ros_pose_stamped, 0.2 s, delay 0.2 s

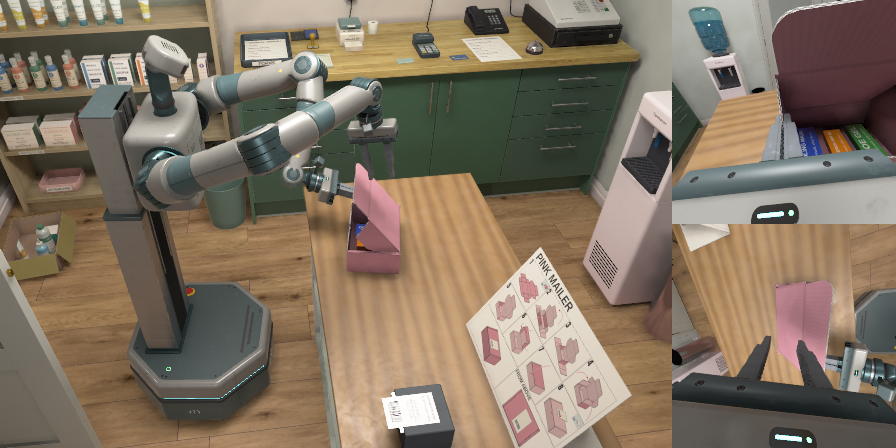R 690 -179 271, 20 -2 -98, -95 24 -20, 48. L 671 -77 111, 95 -7 -29, -7 -100 3, 2. Base. Camera 568 -1521 1192, -1 77 -63, 100 0 -1
right_pose: {position: {x: 0.6901, y: -0.1786, z: 0.2714}, orientation: {x: -0.613, y: 0.784, z: -0.067, w: 0.074}}
right_gripper: {position: 0.0484}
left_pose: {position: {x: 0.6714, y: -0.0769, z: 0.1110}, orientation: {x: 0.804, y: -0.019, z: 0.594, w: 0.030}}
left_gripper: {position: 0.0021}
base: {forward: 0.0000, left: 0.0000, turn_left: 0.000}

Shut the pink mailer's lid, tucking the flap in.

right_pose: {position: {x: 0.6565, y: -0.1431, z: 0.2350}, orientation: {x: -0.662, y: 0.740, z: -0.085, w: 0.075}}
left_pose: {position: {x: 0.6710, y: -0.0767, z: 0.1093}, orientation: {x: 0.808, y: -0.017, z: 0.588, w: 0.030}}
left_gripper: {position: 0.0005}
